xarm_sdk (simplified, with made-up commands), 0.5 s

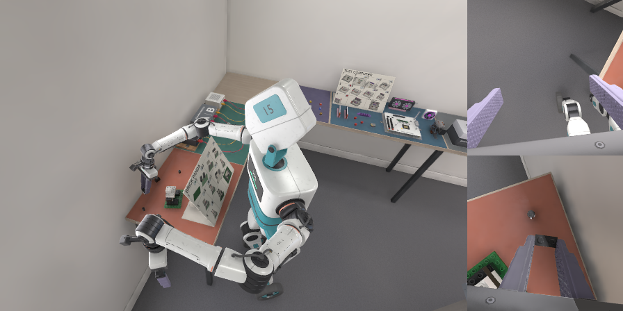R 666 -258 916, 26 15 -95, 53 -85 1, 30. L 532 255 1148, 0 0 -100, 0 -100 0, 128. Base. Camera 400 601 2029, -17 -67 -73, -98 21 4
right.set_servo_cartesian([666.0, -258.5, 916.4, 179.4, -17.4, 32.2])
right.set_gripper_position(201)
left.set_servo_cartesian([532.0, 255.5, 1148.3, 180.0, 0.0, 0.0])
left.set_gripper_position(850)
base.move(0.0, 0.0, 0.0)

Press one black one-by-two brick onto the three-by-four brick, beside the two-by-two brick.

right.set_servo_cartesian([617.3, -267.5, 952.6, 179.9, -16.7, 52.4])
right.set_gripper_position(0)
left.set_servo_cartesian([531.9, 255.5, 1148.5, 180.0, 0.0, 0.0])
base.move(-0.1, 0.0, 0.0)
